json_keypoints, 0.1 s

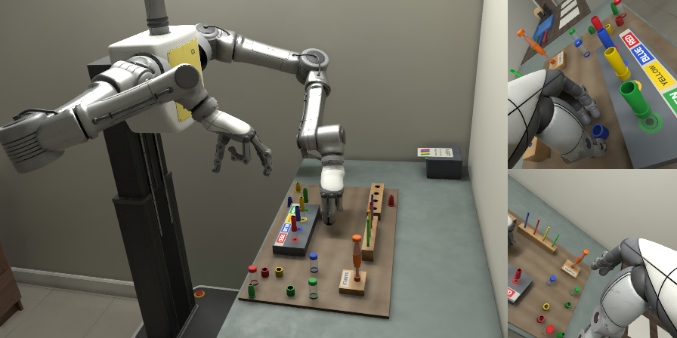R 408 -387 325, 0 0 -100, 100 0 0, 104, tips 9 -10 133, 26 112 135, 7 113 135, -11 43 71. L 560 -104 40, -1 0 -100, -16 99 0, 29, tips 15 -28 134, 26 -74 135, 7 -73 135, -11 -44 71. Camera 770 -1354 793, -29 86 -42, 95 28 -10
{"right": {"points": [408.6, -387.2, 444.9, 346.4, -387.0, 325.0, 470.1, -386.9, 324.7], "thumb": [8.8, -10.1, 133.0], "index": [25.8, 112.2, 135.0], "middle": [6.5, 112.7, 135.4], "ring": [-11.2, 43.4, 71.3]}, "left": {"points": [560.9, -104.7, 159.7, 556.3, -80.1, 39.8, 564.0, -128.6, 39.6], "thumb": [14.9, -28.5, 134.4], "index": [26.0, -74.1, 135.0], "middle": [6.7, -73.5, 135.2], "ring": [-10.6, -43.7, 71.0]}}

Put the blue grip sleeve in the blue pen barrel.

{"right": {"points": [408.5, -387.2, 445.0, 346.4, -387.2, 325.1, 470.1, -387.1, 324.9], "thumb": [8.8, -9.9, 133.1], "index": [25.9, 112.2, 134.9], "ring": [-11.8, 43.7, 71.9]}, "left": {"points": [560.5, -104.1, 147.6, 556.7, -83.4, 27.7, 563.2, -124.1, 27.6], "thumb": [15.9, -33.5, 134.4], "index": [26.0, -70.1, 135.0], "middle": [6.7, -68.4, 135.2], "ring": [-10.6, -43.7, 71.1]}}
